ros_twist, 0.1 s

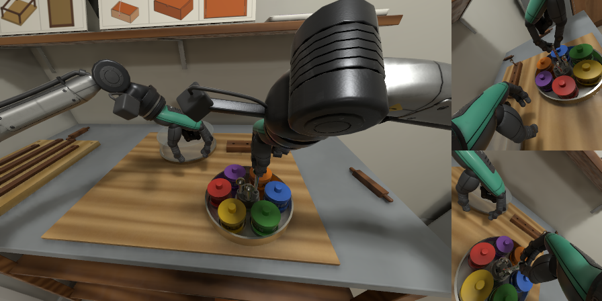R 483 -29 123, 7 2 -100, 100 0 7, 3, tips 15 38 124, 23 58 125, 6 53 125, -10 42 56, -22 42 51. L 554 134 97, 1 -1 -100, -50 87 -1, 45, tips 14 -17 124, 23 -76 125, 6 -76 125, -10 -40 66, -21 -39 59. Base. Camera 249 10 330, 81 10 -58, 10 -99 -4

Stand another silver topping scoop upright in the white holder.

right_twist: {linear: {x: -0.002, y: -0.001, z: -0.040}, angular: {x: 0.00, y: 0.00, z: 0.00}}
right_gripper: {position: 0.000}
right_thumb: {thumb_x: 0.000, thumb_y: 0.000, thumb_z: 0.000}
right_index: {index_x: 0.000, index_y: 0.000, index_z: 0.000}
right_middle: {middle_x: 0.000, middle_y: 0.000, middle_z: 0.000}
right_ring: {ring_x: 0.000, ring_y: 0.000, ring_z: 0.000}
right_little: {little_x: 0.000, little_y: 0.000, little_z: 0.000}
left_twist: {linear: {x: 0.000, y: 0.000, z: 0.000}, angular: {x: 0.00, y: 0.00, z: 0.00}}
left_gripper: {position: 0.044}
left_thumb: {thumb_x: 0.000, thumb_y: 0.000, thumb_z: 0.000}
left_index: {index_x: 0.000, index_y: 0.000, index_z: 0.000}
left_middle: {middle_x: 0.000, middle_y: 0.000, middle_z: 0.000}
left_ring: {ring_x: 0.000, ring_y: 0.000, ring_z: 0.000}
left_little: {little_x: 0.000, little_y: 0.000, little_z: 0.000}
cmd_vel: {linear: {x: 0.000, y: 0.000}, angular: {z: 0.00}}
